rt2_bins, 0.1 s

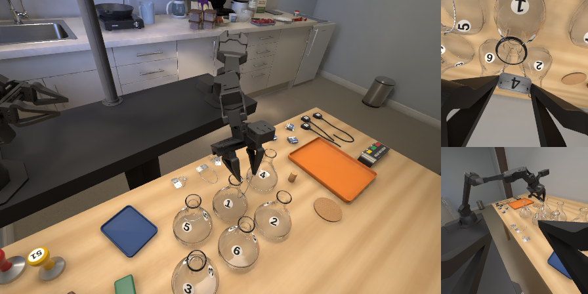R 207 -223 294, 44 87 -23, 90 -43 8, 66. L 560 76 176, 54 -9 -84, 19 98 2, 44. Camera 761 -245 591, -52 54 -67, 66 75 9

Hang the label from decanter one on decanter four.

0 128 128 128 128 128 128 0 132 144 124 130 136 133 91
